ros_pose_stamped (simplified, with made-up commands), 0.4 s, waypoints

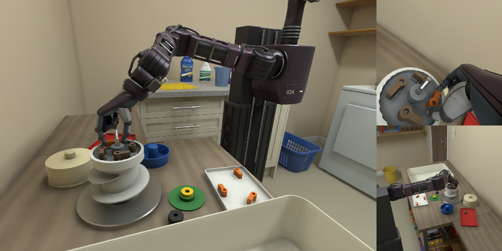R 184 -695 943, 13 -6 -99, -14 -99 4, 18, tips 12 18 104, 12 60 105, 5 37 53, -8 36 47, -18 35 42. Base. Camera 645 -721 1139, -85 41 -34, 42 91 4
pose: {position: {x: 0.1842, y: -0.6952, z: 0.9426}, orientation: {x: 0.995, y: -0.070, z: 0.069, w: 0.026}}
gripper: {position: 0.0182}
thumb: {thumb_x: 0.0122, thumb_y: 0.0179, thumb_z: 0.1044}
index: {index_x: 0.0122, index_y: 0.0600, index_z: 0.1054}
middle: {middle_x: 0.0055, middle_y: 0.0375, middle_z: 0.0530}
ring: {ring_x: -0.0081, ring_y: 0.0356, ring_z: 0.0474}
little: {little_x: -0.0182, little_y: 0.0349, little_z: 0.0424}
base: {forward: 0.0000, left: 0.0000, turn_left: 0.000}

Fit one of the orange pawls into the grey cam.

pose: {position: {x: 0.1843, y: -0.6952, z: 0.9427}, orientation: {x: 0.995, y: -0.070, z: 0.069, w: 0.026}}
gripper: {position: 0.0263}
thumb: {thumb_x: 0.0122, thumb_y: 0.0125, thumb_z: 0.1045}
index: {index_x: 0.0121, index_y: 0.0655, index_z: 0.1055}
middle: {middle_x: 0.0055, middle_y: 0.0375, middle_z: 0.0529}
ring: {ring_x: -0.0082, ring_y: 0.0349, ring_z: 0.0481}
little: {little_x: -0.0179, little_y: 0.0350, little_z: 0.0423}
